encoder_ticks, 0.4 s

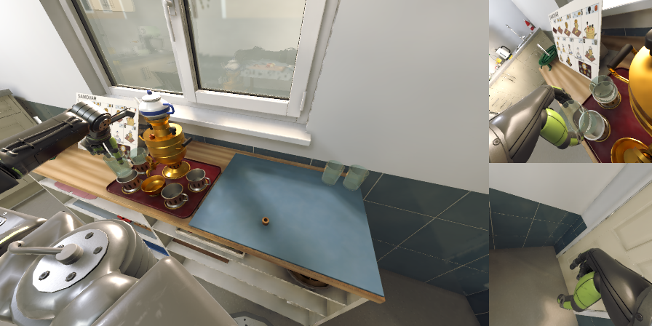R joints 126 93 -87 125 78 -104 52, 339 -440 304, -1 -1 -100, 88 -48 0, 38, tips 15 10 124, 15 84 125, 6 43 74, -10 40 66, -22 39 60. L joints 89 117 -85 96 56 -82 72, 188 740 163, -1 0 -100, 4 -100 0, 60, tips 16 -10 124, 24 -85 125, 6 -85 125, -10 -43 56, -22 -42 51. Torso joints 335. Base. Head 37 40. Camera 86 52 554, 61 46 -64, 60 -80 0
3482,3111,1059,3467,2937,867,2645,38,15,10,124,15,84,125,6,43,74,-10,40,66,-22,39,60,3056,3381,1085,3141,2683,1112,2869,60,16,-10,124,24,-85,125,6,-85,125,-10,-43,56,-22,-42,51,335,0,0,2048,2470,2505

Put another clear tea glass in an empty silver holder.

3482,3111,1059,3467,2937,867,2645,38,15,11,124,15,83,125,6,43,75,-10,40,66,-21,39,60,3056,3378,1085,3144,2683,1109,2874,46,16,-40,119,23,-69,124,6,-70,122,-10,-43,56,-22,-42,51,335,0,0,2048,2470,2505
